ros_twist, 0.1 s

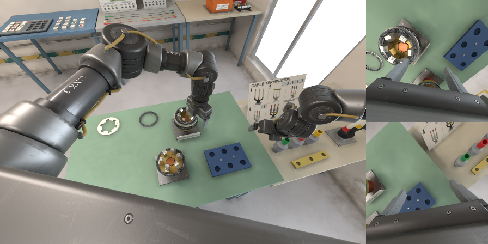R 518 -276 203, 42 -1 -91, -4 -100 0, 110. L 540 24 189, 0 0 -100, -65 -76 0, 88. Base. Camera 121 12 757, 56 11 -82, 19 -98 0

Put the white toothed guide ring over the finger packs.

right_twist: {linear: {x: 0.000, y: 0.000, z: 0.000}, angular: {x: 0.00, y: 0.00, z: 0.00}}
right_gripper: {position: 0.110}
left_twist: {linear: {x: -0.019, y: 0.224, z: -0.033}, angular: {x: 0.00, y: -0.02, z: 0.56}}
left_gripper: {position: 0.081}
cmd_vel: {linear: {x: 0.000, y: 0.000}, angular: {z: 0.00}}
